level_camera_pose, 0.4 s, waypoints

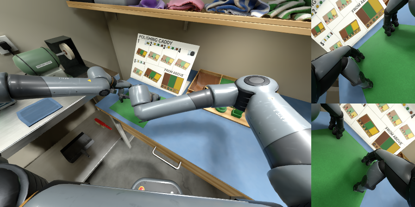R -34 461 380, 0 100 1, 39 -1 92, 78, tips 17 0 124, 28 94 125, 6 95 125, -17 94 121. L -177 462 469, 2 100 0, -63 1 -78, 78, tips 17 0 124, 28 -94 125, 6 -94 124, -17 -94 121. Base. Head 5 49. Camera 1298, 0 75 66, 100 0 0
R492615345500600501539499592078t500500500i500500500m500500500r500500500 L456615367502600500437501422078t500500500i500500500m500500500r500500500 B500500500 E500500

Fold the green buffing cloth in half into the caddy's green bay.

R492616345500600500538500593062t500505500i500496500m500494501r500496500 L456616367502600500437501422071t500496500i500504500m500505500r500504500
